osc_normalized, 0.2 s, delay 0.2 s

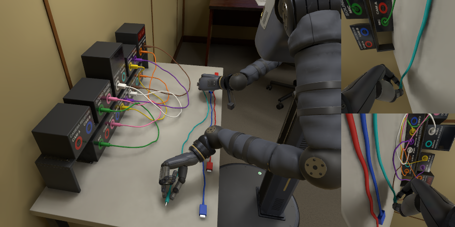R 302 -206 37, 24 -79 -56, 97 24 7, 0, tips 14 35 125, 16 56 127, 7 44 68, -10 41 60, -21 40 54. L 353 410 36, 7 82 -57, -100 3 -8, 0, tips 13 -37 125, 16 -58 126, 6 -44 68, -10 -41 60, -21 -40 55. Base. Camera 266 829 673, 15 -78 -61, -98 -18 0

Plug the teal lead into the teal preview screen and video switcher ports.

[0.011, -0.016, 0.019, 0.000, 0.001, 0.028, 0.99, 0.000, 0.010, -0.009, 0.001, -0.005, -0.008, 0.000, 0.000, 0.000, 0.000, 0.000, 0.000, 0.000, 0.000, 0.000, 0.013, -0.024, 0.019, -0.001, 0.000, -0.014, 1.00, 0.000, -0.006, 0.000, 0.000, 0.012, 0.000, 0.000, 0.000, 0.000, 0.000, 0.000, 0.000, 0.000, 0.000, 0.000, 0.000, 0.000, 0.000]
